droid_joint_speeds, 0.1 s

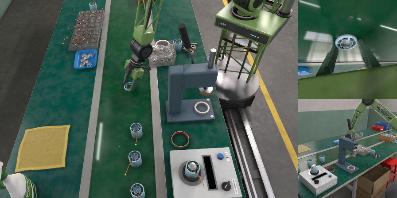R joints 17 50 113 -1 -8 1, 863 -245 754, 41 -12 -90, 29 96 0, 59. Torso joints 610. Base. Camera 1426 448 1738, -45 -43 -78, -64 76 -5

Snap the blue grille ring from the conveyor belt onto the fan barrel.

[0.00, -0.03, 0.01, 0.00, 0.03, 0.00, 0.54, 0.001, 0.000, 0.000, 0.00]
